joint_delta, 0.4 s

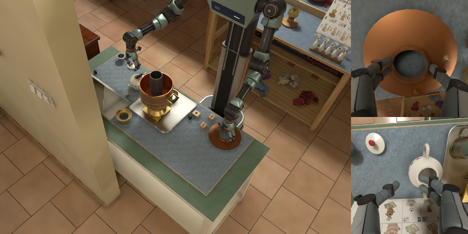R joints 18 25 67 23 -87 -99, 498 -435 149, 0 0 -100, 0 100 0, 40, tips 0 -29 145, 12 28 146, -12 27 146. L joints 13 9 59 9 -72 70, 464 320 37, 0 1 -100, -26 -96 -1, 79, tips 0 50 146, 12 -46 147, -12 -47 147. Torso joints 928. Base. Camera 1551 754 1664, -48 -37 -80, -64 77 4

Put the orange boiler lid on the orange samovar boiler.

Rt500500500i500500500m500500500 L500500500500500500482t500479498i500519498m500519498 B500500500
